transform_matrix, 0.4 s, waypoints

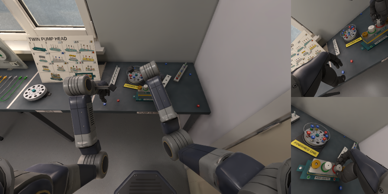R 602 -39 110, 1 0 -100, 94 -34 0, 14, tips 10 32 123, 25 57 125, 6 65 126, -10 43 56, -22 42 51. L 500 212 133, -1 0 -100, -100 0 1, 29, tips 15 -25 124, 24 -69 125, 6 -69 126, -10 -40 66, -22 -39 60. Base. Head 0 52. Camera 110 4 636, 61 0 -79, 0 -100 0
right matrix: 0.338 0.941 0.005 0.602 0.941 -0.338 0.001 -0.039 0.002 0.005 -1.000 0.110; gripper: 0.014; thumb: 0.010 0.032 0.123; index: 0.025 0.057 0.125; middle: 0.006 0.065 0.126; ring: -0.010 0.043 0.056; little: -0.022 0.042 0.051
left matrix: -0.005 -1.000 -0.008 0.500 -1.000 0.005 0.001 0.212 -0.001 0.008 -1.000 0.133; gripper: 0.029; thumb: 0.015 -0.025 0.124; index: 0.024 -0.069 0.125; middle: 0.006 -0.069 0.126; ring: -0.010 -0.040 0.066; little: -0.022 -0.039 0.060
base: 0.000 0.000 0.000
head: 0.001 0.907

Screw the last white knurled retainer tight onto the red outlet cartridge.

right matrix: 0.358 0.934 0.000 0.602 0.934 -0.358 -0.006 -0.042 -0.006 0.002 -1.000 0.111; gripper: 0.019; thumb: 0.010 0.029 0.124; index: 0.025 0.060 0.125; middle: 0.005 0.068 0.126; little: -0.021 0.042 0.051
left matrix: -0.005 -1.000 -0.007 0.499 -1.000 0.005 0.002 0.211 -0.002 0.007 -1.000 0.133; thumb: 0.015 -0.024 0.124; index: 0.024 -0.068 0.125; middle: 0.006 -0.068 0.126; little: -0.021 -0.039 0.060
base: 0.000 0.000 -0.001
